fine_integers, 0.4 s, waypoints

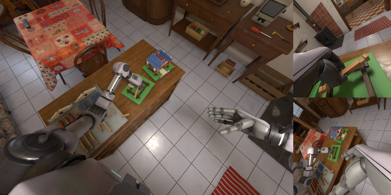R 399 -174 427, -50 80 -33, 77 24 -59, 96, tips 15 -12 123, 26 105 124, 5 106 125, -16 106 122, -40 102 103. L 502 276 82, 2 -7 -100, -20 98 -7, 8, tips 15 -36 124, 22 -59 125, 5 -58 125, -12 -43 56, -28 -41 51. Base. Head 30 69. Camera 208 28 837, 31 18 -93, 50 -87 0
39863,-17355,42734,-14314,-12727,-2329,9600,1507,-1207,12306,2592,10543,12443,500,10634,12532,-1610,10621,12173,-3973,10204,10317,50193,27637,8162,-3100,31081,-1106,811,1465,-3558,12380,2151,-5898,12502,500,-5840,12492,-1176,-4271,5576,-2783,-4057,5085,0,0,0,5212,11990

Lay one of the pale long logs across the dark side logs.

39865,-17390,42744,-14319,-12730,-2333,9600,1499,-1201,12307,2591,10539,12445,500,10631,12533,-1610,10615,12175,-3972,10200,10320,51686,24654,7079,1455,31405,-1127,0,1807,-6067,11331,2052,-4610,11986,500,-4546,11866,-1165,-4275,5569,-2764,-4068,5086,-4,-3,0,5206,11990
